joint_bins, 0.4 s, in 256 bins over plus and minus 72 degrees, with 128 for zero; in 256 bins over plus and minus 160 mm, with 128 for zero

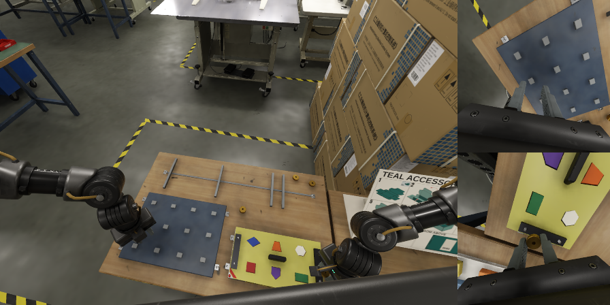R joints 54 55 -123 128 -41 -52 -144, 195 -327 69, 0 0 -100, 95 31 0, 27. L joints 73 37 -118 117 -60 -29 20, 355 255 110, 0 0 -100, 57 -82 0, 32. Torso joints 935. Base. Head -6 52. Camera 126 -7 817, 62 -6 -78, -10 -100 0

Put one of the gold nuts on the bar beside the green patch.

124 128 130 126 131 127 119 43 128 128 128 128 128 128 128 74 128 128 128 128 128 128
